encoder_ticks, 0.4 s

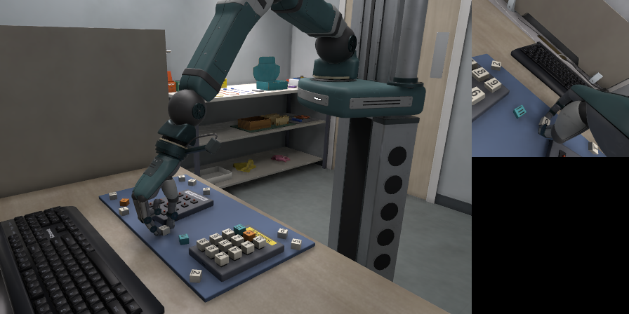R joints -33 61 82 8 8, 592 369 26, -15 0 -99, 89 44 -14, 5, tips 16 32 125, 16 61 125, 6 44 71. Torso joints 638. Camera 586 1008 365, -21 -93 -30, -98 22 0
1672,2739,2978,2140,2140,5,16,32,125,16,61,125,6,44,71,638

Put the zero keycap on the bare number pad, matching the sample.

1669,2738,2975,2144,2106,12,16,26,125,16,67,126,6,44,72,638
